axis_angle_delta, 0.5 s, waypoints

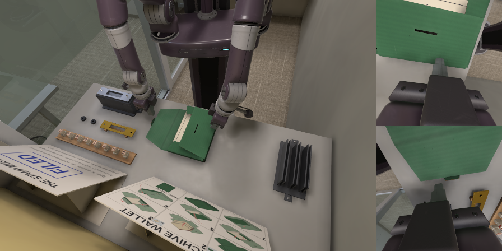R 349 -264 36, -2 0 -100, 95 -30 -2, 0. L 437 14 46, -8 -26 -96, -95 32 -1, 0. Base. Camera 873 -5 722, -54 -11 -83, -3 99 -11

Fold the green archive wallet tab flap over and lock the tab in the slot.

right position: 0.2 0.6 -2.2; rotation: -0.99 0.13 -0.02 2.6
left position: -0.2 -0.2 -0.3; rotation: 0.16 0.91 0.38 0.1
base: 0.0 0.0 0.0
